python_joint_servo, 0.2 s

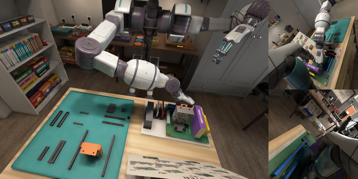R joints 107 11 -108 107 58 -35 9, 517 286 60, 24 8 -97, -14 99 5, 0, tips 19 48 152, 23 78 154, 9 54 81. L joints 121 119 -71 139 119 -74 -17, 330 429 385, 0 0 -100, -77 64 0, 119, tips 21 12 152, 34 -127 155, 9 -129 155. Torso joints 478. Base. Camera 1056 16 694, -74 -7 -67, -15 99 7
right.servo_j([1.873, 0.184, -1.879, 1.868, 1.008, -0.617, 0.164])
right.gripper.move(0.000)
right.move_thumb(0.019, 0.048, 0.152)
right.move_index(0.023, 0.078, 0.154)
right.move_middle(0.009, 0.054, 0.081)
left.servo_j([2.108, 2.071, -1.234, 2.423, 2.070, -1.290, -0.296])
left.gripper.move(0.119)
left.move_thumb(0.021, 0.012, 0.152)
left.move_index(0.034, -0.127, 0.155)
left.move_middle(0.009, -0.129, 0.155)
torso.move(0.478)
base.move(0.000, 0.000, 0.000)

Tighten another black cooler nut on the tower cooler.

right.servo_j([1.838, 0.187, -1.848, 1.883, 0.916, -0.684, 0.272])
right.move_thumb(0.023, 0.064, 0.147)
right.move_index(0.026, 0.063, 0.149)
right.move_middle(0.009, 0.055, 0.079)
left.servo_j([2.108, 2.070, -1.235, 2.422, 2.070, -1.290, -0.297])
left.move_thumb(0.022, 0.012, 0.153)
left.move_index(0.034, -0.128, 0.155)
